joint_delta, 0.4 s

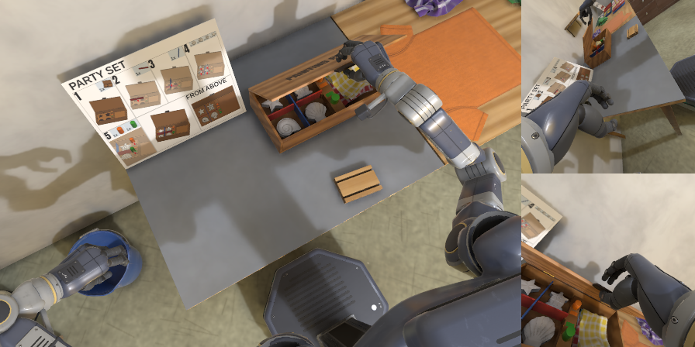R joints 56 60 -59 111 27 -66 34, 594 -256 246, 58 0 -82, 82 0 58, 19, tips 15 29 124, 24 64 125, 7 63 126, -10 40 66, -21 39 60. L joints 79 79 -61 61 113 -108 -81, 416 464 173, 5 -13 -99, -31 94 -14, 29, tips 14 -25 124, 24 -69 125, 7 -69 125, -10 -40 66, -21 -39 59. Torso joints 483. Base. Camera 223 173 946, 29 -14 -95, -47 -88 -1

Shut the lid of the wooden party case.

R615345397587387597476498t500502500i500500500m500500500r500500500l500500499 L500499499500499501499501t500500500i500500500m500501500r500500500l500500500 T501 B500500500
